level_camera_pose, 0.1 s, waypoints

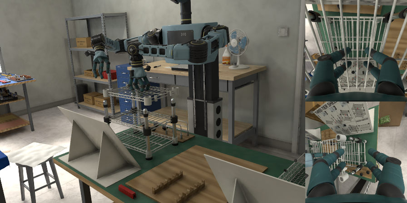R -304 251 1591, 9 82 -57, -61 50 62, 53, tips 19 -35 131, 19 35 131, -19 35 131, -19 -35 131. L -89 335 1420, 1 100 -1, 73 -2 -68, 30, tips 18 27 130, 19 -19 130, -19 -19 129, -19 27 130. Base. Camera 627, -2 26 96, 100 7 0
R424563648509582443439550562053t500500500i500500500m500500500r500500500 L478584605501600499573498432030t500500500i500500500m500500500r500500500 B500500500

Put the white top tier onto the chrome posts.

R424563647509582443439550562053 L474587609501600500573499432016t500489498i500517494m500518493r500480495
